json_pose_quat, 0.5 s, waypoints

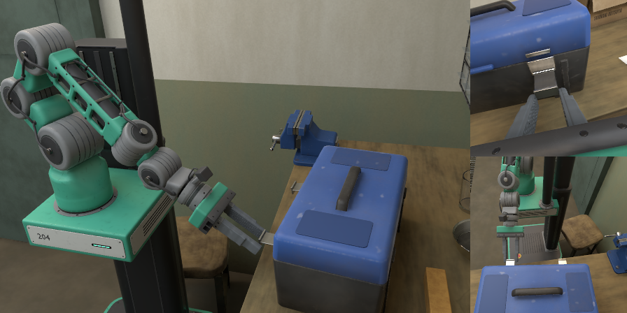R 152 488 86, 9 84 -53, 99 -11 0, 36. Camera 884 692 690, -84 -28 -47, -29 96 -6
{"arm": {"position": [0.152, 0.488, 0.086], "rotation": [0.323, -0.653, -0.583, -0.360], "gripper": 0.036}}

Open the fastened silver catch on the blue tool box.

{"arm": {"position": [0.153, 0.492, 0.075], "rotation": [0.323, -0.655, -0.581, -0.359], "gripper": 0.032}}
